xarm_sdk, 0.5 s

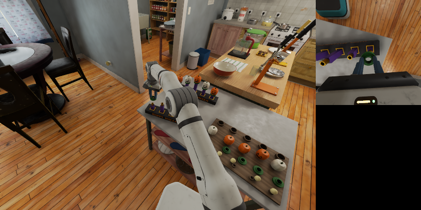R 574 528 166, 0 1 -100, -7 100 1, 27. Base. Camera -4 189 745, 63 33 -71, 46 -89 0
arm.set_servo_cartesian([573.7, 527.6, 165.7, 179.7, -0.1, -176.1])
arm.set_gripper_position(208)
base.move(0.0, 0.0, 0.0)

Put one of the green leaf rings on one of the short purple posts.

arm.set_servo_cartesian([575.9, 536.9, 125.5, 179.3, 0.2, -176.1])
arm.set_gripper_position(3)
